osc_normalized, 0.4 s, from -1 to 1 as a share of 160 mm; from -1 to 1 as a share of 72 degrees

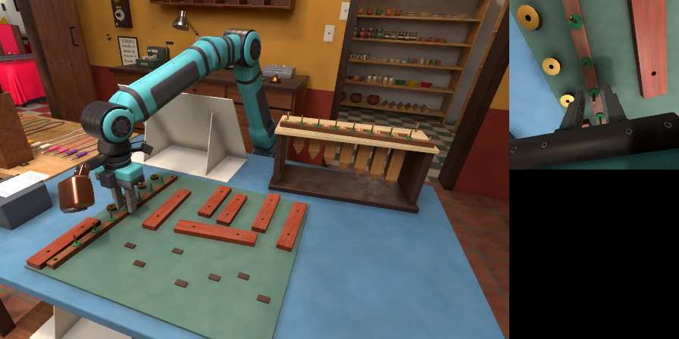R 766 -389 815, 0 0 -100, 34 94 0, 30. Base. Camera 1351 -55 1248, -88 -1 -47, -3 100 4

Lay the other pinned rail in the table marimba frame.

[0.004, 0.001, -0.030, 0.000, 0.000, 0.000, 0.45, 0.000, 0.000, 0.000]
